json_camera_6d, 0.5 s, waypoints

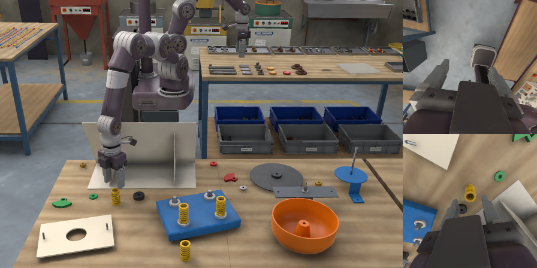R -310 170 1476, -2 89 45, -81 -27 51, 54. L 202 -424 2152, -2 89 45, 4 45 -89, 94. Base. Camera 914, 2 -89 -45
{"right": {"position": [-0.310, 0.170, 1.476], "rotation": [-0.583, 0.354, -0.732, -0.812, -0.274, 0.515], "gripper": 0.054}, "left": {"position": [0.202, -0.424, 2.152], "rotation": [0.999, -0.005, 0.046, 0.043, 0.449, -0.893], "gripper": 0.094}, "base": [0.000, 0.000, 0.000]}

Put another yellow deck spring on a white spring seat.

{"right": {"position": [-0.310, 0.211, 1.497], "rotation": [-0.583, 0.354, -0.731, -0.812, -0.274, 0.515], "gripper": 0.054}, "left": {"position": [0.202, -0.424, 2.152], "rotation": [0.999, -0.005, 0.046, 0.043, 0.449, -0.893], "gripper": 0.094}, "base": [0.000, 0.000, 0.000]}
